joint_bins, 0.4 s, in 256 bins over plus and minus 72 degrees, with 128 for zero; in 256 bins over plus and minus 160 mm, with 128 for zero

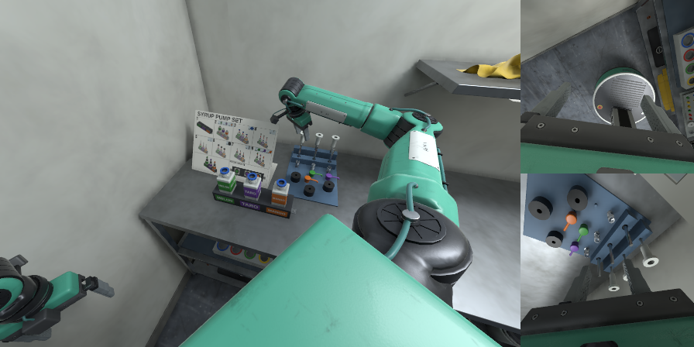R joints 74 78 -69 98 -114 109 -62, 510 -617 227, -9 -41 -91, 97 -23 0, 52. L joints 53 53 -60 129 73 -102 68, 437 232 119, 0 0 -100, 0 -100 0, 110. Torso joints 679. Base. Head -40 44. Camera 118 -53 633, 55 -46 -70, -64 -77 0

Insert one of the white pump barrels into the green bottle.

121 132 122 115 104 84 74 120 128 128 128 128 128 128 128 255 128 128 128 128 128 128
